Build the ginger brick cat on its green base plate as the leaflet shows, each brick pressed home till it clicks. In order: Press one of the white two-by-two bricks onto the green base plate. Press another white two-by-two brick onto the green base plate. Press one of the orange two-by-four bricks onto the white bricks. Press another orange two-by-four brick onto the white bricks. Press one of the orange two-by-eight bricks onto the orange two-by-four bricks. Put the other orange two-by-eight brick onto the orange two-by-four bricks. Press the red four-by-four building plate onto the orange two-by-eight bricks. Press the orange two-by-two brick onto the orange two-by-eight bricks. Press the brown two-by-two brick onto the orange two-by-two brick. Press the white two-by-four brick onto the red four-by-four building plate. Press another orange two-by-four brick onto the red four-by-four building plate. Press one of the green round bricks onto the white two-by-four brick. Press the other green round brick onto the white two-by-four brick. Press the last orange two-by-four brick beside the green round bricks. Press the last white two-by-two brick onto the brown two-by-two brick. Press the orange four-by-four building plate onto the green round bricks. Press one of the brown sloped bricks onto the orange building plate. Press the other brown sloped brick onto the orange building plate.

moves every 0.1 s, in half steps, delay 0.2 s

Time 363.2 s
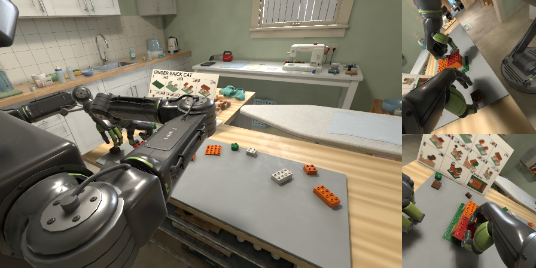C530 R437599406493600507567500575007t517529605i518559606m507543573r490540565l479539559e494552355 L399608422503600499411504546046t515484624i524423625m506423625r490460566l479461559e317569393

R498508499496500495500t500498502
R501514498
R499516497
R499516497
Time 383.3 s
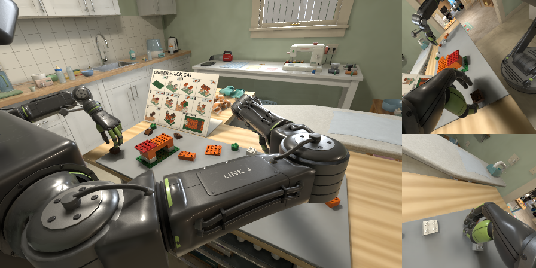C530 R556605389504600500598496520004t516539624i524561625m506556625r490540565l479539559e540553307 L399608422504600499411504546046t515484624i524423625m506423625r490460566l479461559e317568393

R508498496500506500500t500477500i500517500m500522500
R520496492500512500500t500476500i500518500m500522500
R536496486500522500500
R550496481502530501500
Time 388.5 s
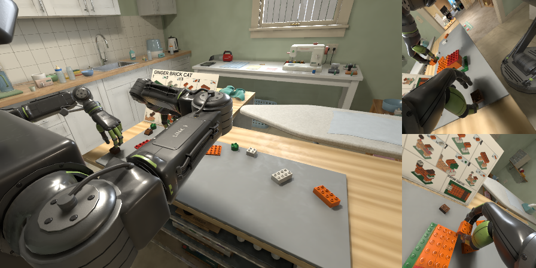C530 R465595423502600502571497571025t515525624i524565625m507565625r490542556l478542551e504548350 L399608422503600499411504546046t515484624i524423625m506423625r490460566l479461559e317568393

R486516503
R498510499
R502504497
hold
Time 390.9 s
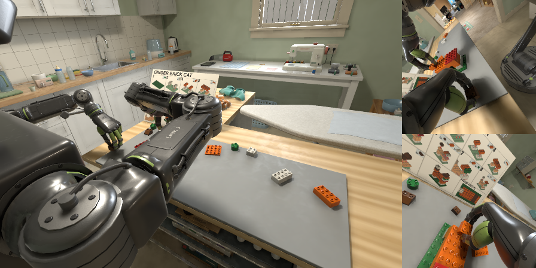C530 R459599426502600503566497575025t515525624i524565625m507565625r490542556l478542551e498551353 L398610422504600499411504546026t515471624i522431625m505431625r490460561l479460555e317569393

R501514496505500496500 L501476498i499519494r500499497l500499498
R501516496 L502486501
hold
R501518498497500501500 Lr500499499l500499498
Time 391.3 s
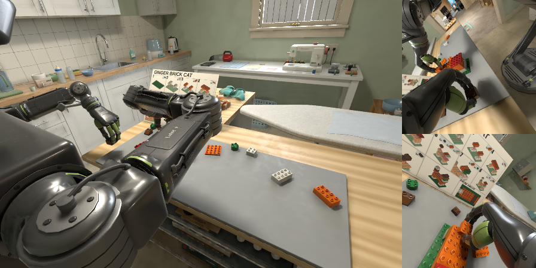C530 R459599426504600506566493575025t514525624i524565625m506565625r490542556l478542551e498550353 L398603422504600499411503546026t515472624i523431625m505431625r490459558l478460553e318568394

hold
hold
Lr499499499
hold
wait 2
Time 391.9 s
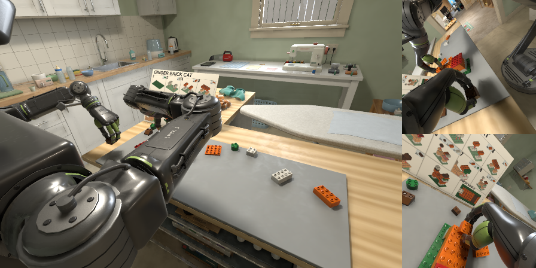C530 R459599426504600505566494575025t514525624i524565625m506565625r490542556l478542551e498551353 L398602422504600499411504546026t515472624i523431625m505431625r490458556l478458551e318568394

hold
R501510496498498499500t502520494i499490497m499490496 L510496500500496500500
R501502496t501500500i500499500m500499500 L522492500500488500500
R502500497500500500500t500498500i500502500m500502500 L536486501500478500500
R501498496t500496500i500504500m500504500 L546480500500470500500
R499496494t500492500i500511500m500511500r500499502l500499501 L552476499503466499500
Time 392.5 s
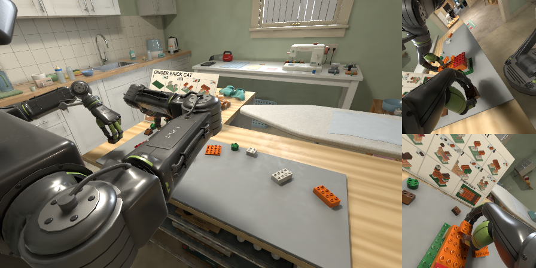C530 R459599426504600504566495575028t514523624i524566625m506566625r490542556l478542551e498550353 L401602422503600499409504540026t515472624i523431625m505431625r489458556l478458551e319568395

R501488496i500510500m500510500r500497503l501497503 L556476500503464499500
R503468495t501496500i500506500m500507500r500499506l500498505 L556478500500464500500
R510450492t501497500i500505500m500505500r500499504l500499503 L556478500500462500500
R538444477500504500500t500486500i500515500m500515500r500500503l500500502 L555478501501462498500
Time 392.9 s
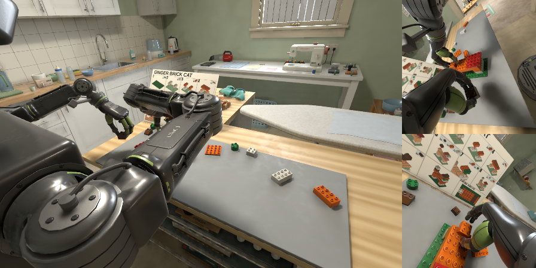C530 R460598426504600504566494575045t514516624i524576625m506576625r490540558l479540553e498550353 L413597423503600500401503515026t515472624i523431625m505431625r489458556l478458551e323570398

R568452462500508500500t500485500i500516500m500516500r500500502l501500502e553472469 L553478500501464498500
R587474451499510502500t500488500m500512500r500500502e568482457 L557480498500464500500e541500526
R594498448499510502500r500500502e570498451 L557480498500464500500
R595508447499510502500r500500502l500500502 L556482500503462499500
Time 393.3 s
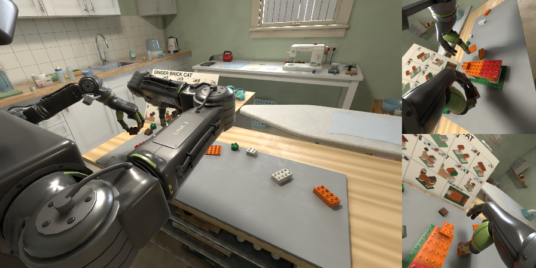C530 R467588422504600504568494573068t515505624i524588626m506588625r490540562l478539556e506544349 L423594424504600501401504491026t515472624i523431625m505431625r489458556l478458551e331572403

R594512448497510501500r500500502 L555486501503462499500
R594514448498510499500l500500502 L558486501500464500500
R595516447500508500500r500500501e559510432 L558488501500464500500
R595516447499508502500e554506428 L558492501501462498500
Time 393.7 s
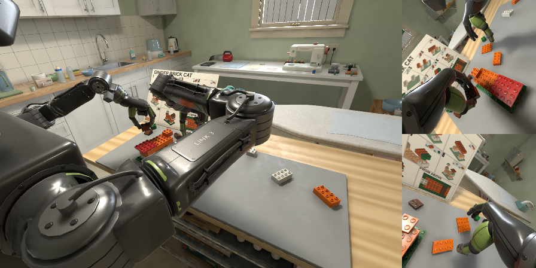C530 R491590409503600503574496567077t515500624i524592625m506593625r490540565l479539558e522545336 L438590424503600502408503460026t515472624i523431625m505431625r489458556l478458551e342572409

R594516445499510502500 L559496499501464498500
R594518445500510500500 L556500500502466501500
R594518448500510500500 L552504499502468501500
R594518448497510501500e530510428 L540514498501476498500
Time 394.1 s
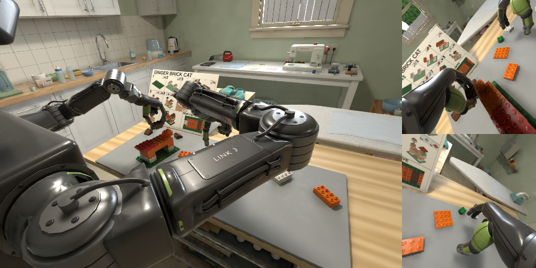C530 R512594398503600503579496562077t515500624i524592625m506593625r490540566l479539559e534548320 L451589425502600502423503436026t515472624i523431625m505431625r489458556l478458551e358572413

R594516448497510501500e526506428 L524520500501486498500t502465485r500499500
R591516449500510500500e520504429 L510518500
R591518449500510500500 L501512498
R592518447500510500500 L497506498
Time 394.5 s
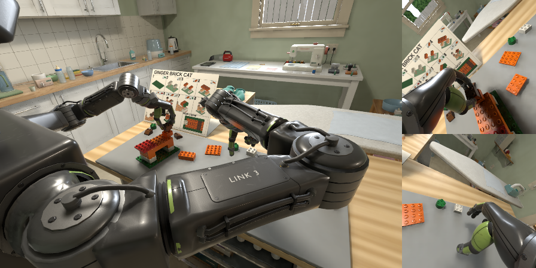C530 R533598386502600501583497555077t515500624i524592625m506593625r490540566l479539559e542550303 L459593425502600503434503425025t515472624i523431625m505431625r490457556l478458551e370573414

R590518450500508500500
R581520456500508500500 L498502499
R567522463500508500500
R543520473
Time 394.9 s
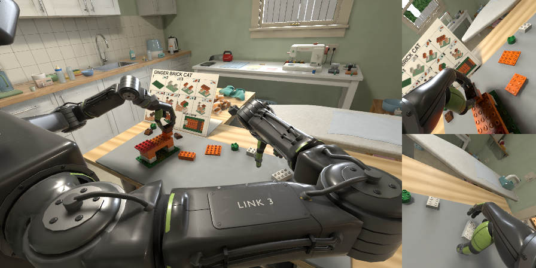C530 R554603375502600501587498550077t515500624i524592625m506593625r490540566l479539559e544553288 L459594425502600503434504425025t514472624i523431625m505431625r490457556l478458551e370575413

R519516486
R505508496
hold
hold
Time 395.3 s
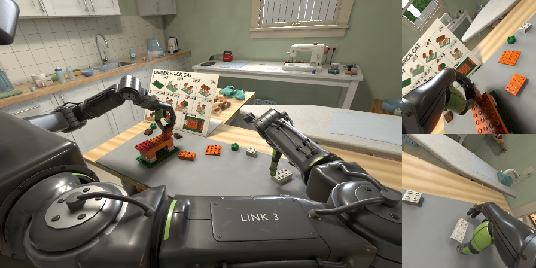C530 R562608371501600501588498547077t515500624i524592625m506593625r490540566l479539559e545555281 L459594425502600503434504425025t513472624i523432625m505431625r490457556l478458551e370575413

Lt505465484
hold
R497498501
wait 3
R497498501 Lt506465484
hold
hold
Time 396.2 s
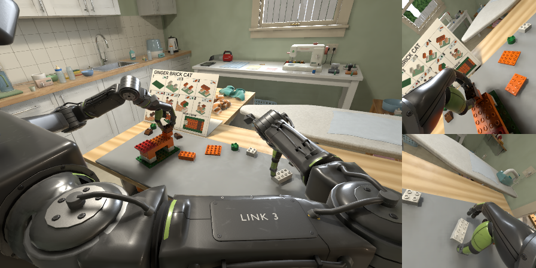C530 R562608371502600501588498547077t515500624i524592625m506593625r490540566l479539559e545555281 L459594425502600503434504425025t513471623i523431625m505431625r490457556l478458551e370575413

hold
R496508499 L493500500500496500500
R494522501t500502500i500499500 L489500502500494500500
R496526502t500509501i499496501m500496500e500504507 L491502499500496500500
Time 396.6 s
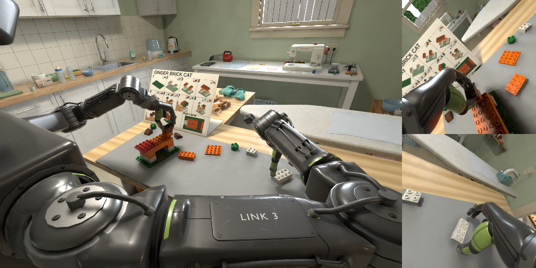C530 R562608371502600501588498547077t515500624i524592625m506593625r490540566l479539559e545555282 L459594425502600503434504425025t514471623i523431625m505431625r490457556l478458551e370575413

R497520501t500503500i500498500m500497500e500498507 L498502496500498500500
R498512499t500510501i499495501m500495500r500500499l500500499e500502500 L501502496
R498506499t500503500i500497500m500496500r500500501l500500501 L502502497
R498504499t500504500i500496500m500495500 L500502500
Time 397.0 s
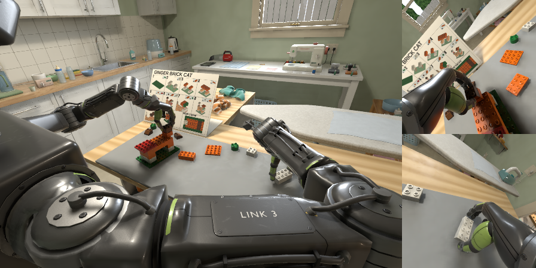C530 R562614371502600501588498547069t515505625i524590626m506590625r490540566l479539559e545556282 L458594425502600504436504423025t514471623i523431625m506431625r490457556l478458551e370575413

Rt500502499i500498499m500495500r500500501l500500501 L498502503
R498500499i500497500m500495500 L496502502
Rt500506500m500497500r500500499l500500499 L494502501
R498494499t501522498i499490500m500490498r500500497l501500497 L496502499
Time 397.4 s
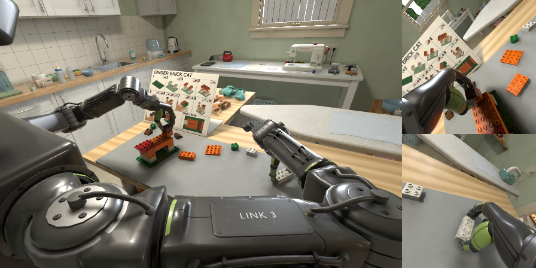C530 R562615371502600501588498547062t515509624i524586625m506585625r490540566l478539560e545556283 L458594426502600503436504423025t514472623i523431625m506431625r490457556l478458551e370575413

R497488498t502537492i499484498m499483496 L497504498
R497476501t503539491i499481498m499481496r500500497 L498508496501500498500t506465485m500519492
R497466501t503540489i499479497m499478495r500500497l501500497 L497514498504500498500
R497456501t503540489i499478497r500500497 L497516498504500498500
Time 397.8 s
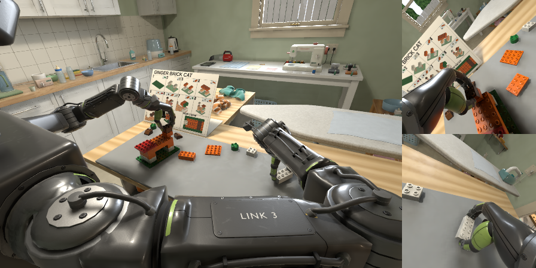C530 R562614371502600501588498547058t515512624i523585626m506585625r490540564l479539557e545556282 L458594425502600504436504423025t514471623i523431625m506431625r490457556l478458551e370575413

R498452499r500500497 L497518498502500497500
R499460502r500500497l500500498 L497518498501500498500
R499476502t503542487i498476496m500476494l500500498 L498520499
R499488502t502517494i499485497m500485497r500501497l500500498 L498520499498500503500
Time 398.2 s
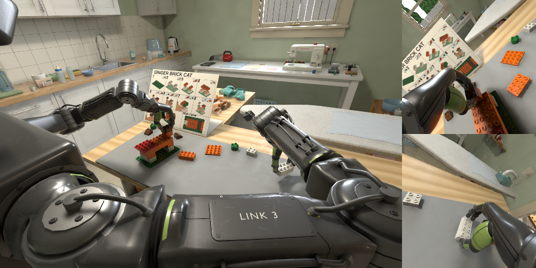C530 R562605371502600501588498547056t515513625i524584626m506584625r491540561l480539555e545554282 L458595425505600507436508423025t515471624i523431625m507431625r490457556l478458551e368576413

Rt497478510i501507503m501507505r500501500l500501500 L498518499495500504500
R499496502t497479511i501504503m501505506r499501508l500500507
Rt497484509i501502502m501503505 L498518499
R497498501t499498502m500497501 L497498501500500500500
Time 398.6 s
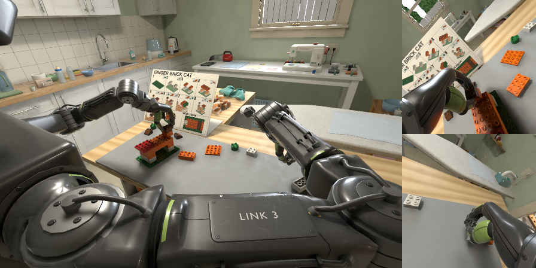C530 R562602371502600501588498547003t517544619i523563624m506562623r491540559l479540553e545553282 L458595426504600506436507423025t515471623i523431625m507431625r490457556l478458551e369576413

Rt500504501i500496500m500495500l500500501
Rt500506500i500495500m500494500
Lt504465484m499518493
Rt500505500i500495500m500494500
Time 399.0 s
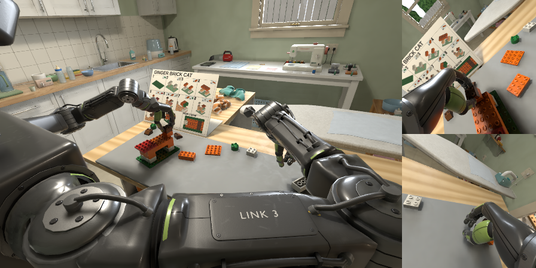C530 R562602371502600501588498547010t515536625i524562625m507561625r490541566l479539560e545553282 L458595426504600505436507423025t515472624i524432625m507431625r490457556l478458551e369576413

Rt500501500i500499500m500499500 Lt503468487i498516495m499516494
R503498495t500483500i500512500m500515500 L498502499t501485496i499507499m499508498
R511500488t500470500i500525500m500525500 Lt500501500i500499500m500499500
R516504484t500462500i500528501m499530500 Lt500503500i500497500m500498500
